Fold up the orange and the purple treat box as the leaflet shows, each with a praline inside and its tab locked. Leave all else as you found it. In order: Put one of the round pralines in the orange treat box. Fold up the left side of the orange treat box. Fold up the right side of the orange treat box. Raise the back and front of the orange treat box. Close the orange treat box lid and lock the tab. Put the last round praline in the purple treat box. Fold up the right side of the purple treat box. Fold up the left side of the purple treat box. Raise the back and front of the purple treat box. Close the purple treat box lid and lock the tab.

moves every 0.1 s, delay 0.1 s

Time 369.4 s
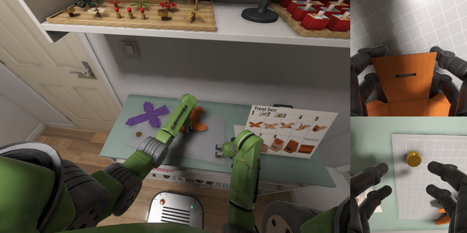C554 R566668312503598521401500515051t518466647i518533647m482533647r482467647e547632228 L508684354490599487423500564055t518535647i518464646m482464647r482536646e476622295

L475500488500518501500
L476500489500518500500
L477500490499518500500
L478500490499517501500
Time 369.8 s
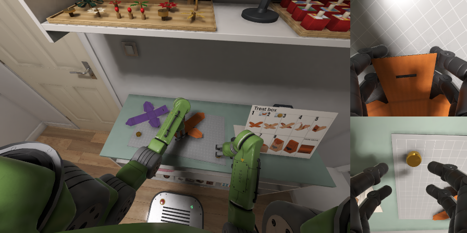C554 R566668312503598521401500515051t518466647i518533647m482533647r482467647e547632228 L497684349487599491443500582055t518535647i518464646m482464647r482536646e470628287

L479499491500517501500
L480500491500518501500
L481500492500518500500
L482500492500517500500
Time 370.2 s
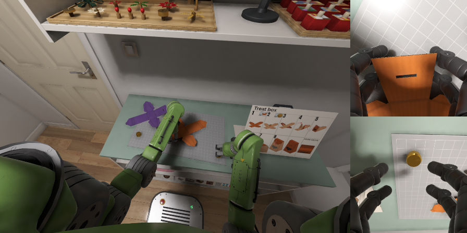C554 R566668312503598521401500515051t518466647i518533647m482533647r482467647e547632228 L488684346484599494467500594055t518535647i518464646m482464647r482536646e465632280

L485500493500515500500
L488500494500513501500
L491502495500510501500
L494505496500507500500
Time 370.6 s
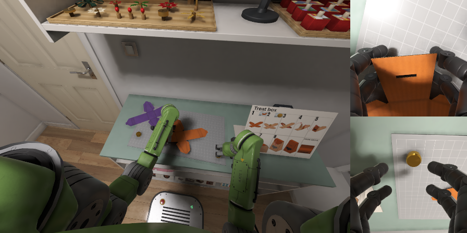C554 R566668312503598521401500515051t518466647i518533647m482533647r482467647e547632228 L482684343483599498489500599055t518535647i518464646m482464647r482536646e462635274

L496508498
L498510499500501500500
L499506500
hold
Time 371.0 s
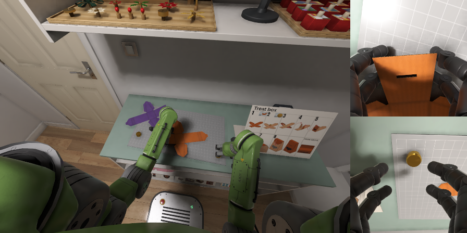C554 R566668312503598521401500515051t518466647i518533647m482533647r482467647e547632228 L480688342483599499496500600055t518535647i518464646m482464647r482536646e461637273

L500499499
hold
hold
hold
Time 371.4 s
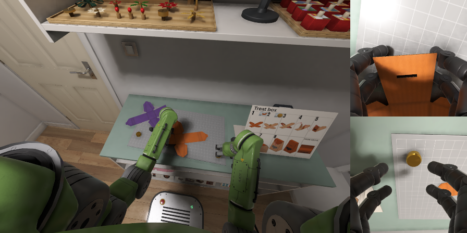C554 R566668312503598521401500515051t518466647i518533647m482533647r482467647e547632228 L480688342483599499496500600055t518535647i518464646m482464647r482536646e461637272

hold
hold
L500499499
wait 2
R499503502496495500500 Lt500503500i500497500m500497500r500503500
R497506504492490501500 L500497499500499500500t500509500i500492500m500492500r500508500
R497508506491488501500 L502485499500497500500t500514500i500486500m500487500r500514500
R497508506491488500500 L504472497500494500500t500515500i500484500m500484500r500516500
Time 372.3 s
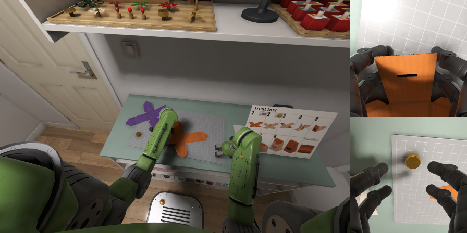C554 R566670313501599515400500508051t518466647i518533647m482533647r482467647e548631232 L480688342483599499495500600061t518539647i518462646m482462647r482538647e461637273

R497507505491488500500 L505466495500492500500
R497507504491489499500 L505468495500492500500
R498504503495493499500 L503480497t500502500
L501493499
